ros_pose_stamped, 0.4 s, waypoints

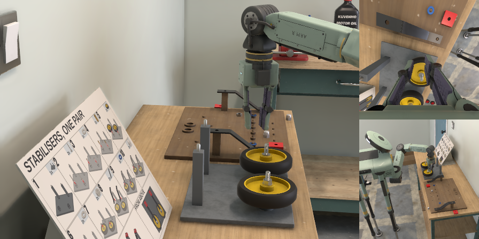R 620 64 130, 0 1 -100, -99 -17 0, 26. Base. Camera 785 1391 551, 2 -95 -30, -100 -2 0
pose: {position: {x: 0.6202, y: 0.0640, z: 0.1301}, orientation: {x: -0.764, y: 0.645, z: 0.002, w: 0.002}}
gripper: {position: 0.0264}
base: {forward: 0.0000, left: 0.0000, turn_left: 0.000}

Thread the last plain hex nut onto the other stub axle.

pose: {position: {x: 0.6200, y: -0.0773, z: 0.1211}, orientation: {x: -0.888, y: 0.461, z: -0.001, w: 0.002}}
base: {forward: -0.0001, left: 0.0000, turn_left: 0.000}
